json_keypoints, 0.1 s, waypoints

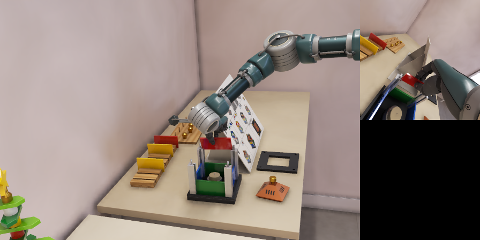R 376 -627 171, -28 -24 -93, -67 -65 36, 2, tips 16 38 124, 24 54 126, 7 54 125, -10 43 56, -22 41 51. Base. Camera 1045 358 714, -45 -82 -36, -85 51 -9
{"arm": {"points": [409.3, -598.8, 282.7, 383.2, -620.0, 167.0, 368.7, -634.0, 174.9], "thumb": [16.0, 37.6, 124.4], "index": [24.2, 54.1, 125.5], "middle": [6.8, 54.4, 125.4], "ring": [-10.1, 43.3, 55.8], "little": [-22.0, 41.5, 50.7]}, "base": [0.0, 0.0, 0.000]}

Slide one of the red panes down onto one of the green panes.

{"arm": {"points": [402.4, -605.6, 285.9, 382.2, -622.3, 168.4, 367.8, -634.8, 174.3], "thumb": [17.4, 47.7, 121.3], "index": [22.9, 47.6, 123.9], "middle": [6.3, 49.9, 123.4], "ring": [-10.2, 43.5, 55.7], "little": [-21.7, 41.5, 50.7]}, "base": [-0.2, -0.1, 0.000]}
